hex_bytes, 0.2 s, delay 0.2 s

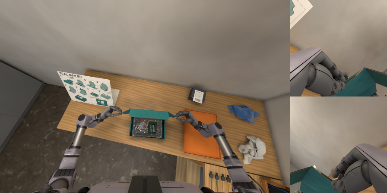R 232 690 113, -100 1 -4, -4 -8 100, 2, tips 15 37 124, 21 55 126, 5 54 125, -11 54 122, -29 53 110. L -180 693 141, 98 1 -20, -20 9 -98, 0, tips 15 -42 124, 21 -52 126, 5 -50 125, -11 -51 122, -29 -52 110. Base. Head 0 69. Camera 1686, 0 93 36, 100 0 0

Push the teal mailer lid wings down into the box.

800800800800800800FFF8068547DC7F47BE7EB8007E67EE8008008008008008007FC7FE808800800800FF0800800800800800800800800800800800800800800800800800800800800
